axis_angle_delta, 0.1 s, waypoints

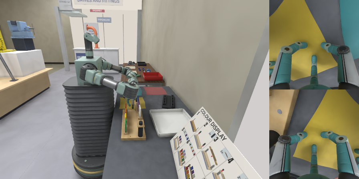R 397 -102 15, 0 0 -100, 4 100 0, 44, tips 0 -30 146, 26 15 146, -26 15 146. L 400 73 15, 0 0 -100, 4 100 0, 44, tips 0 30 146, 26 -15 146, -26 -15 146. Base. Camera 314 -1198 617, 8 93 -37, 100 -8 1

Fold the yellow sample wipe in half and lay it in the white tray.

right position: 0.0 0.0 -0.2; gripper: 4.6; thumb: 0.0 0.0 0.1; index: 0.2 0.1 0.0; middle: -0.1 0.1 0.0
left position: -0.1 0.0 -0.3; rotation: -0.06 0.97 -0.24 0.1; thumb: 0.0 -0.1 0.0; index: 0.1 -0.1 0.1; middle: 0.1 0.0 0.1
base: 0.0 0.0 0.0
